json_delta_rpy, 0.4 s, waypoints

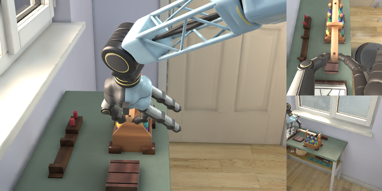R 688 -2 177, 3 -51 -86, -100 -1 -3, 20, tips 0 -22 176, 30 125 157, 0 21 179, -30 124 157. Base. Camera 605 906 670, 5 -90 -42, -100 -5 1

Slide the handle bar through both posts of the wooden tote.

{"arm": {"position": {"x": 0.2, "y": -19.3, "z": -0.2}, "grip": 0.01, "thumb": {"thumb_x": 0.0, "thumb_y": 12.1, "thumb_z": -5.2}, "index": {"index_x": 0.0, "index_y": -11.0, "index_z": 8.7}, "middle": {"middle_x": 0.0, "middle_y": -18.4, "middle_z": -8.1}, "ring": {"ring_x": 0.0, "ring_y": -10.9, "ring_z": 8.6}}, "base": {"forward": 0.1, "left": 0.0, "turn_left": 0.0}}
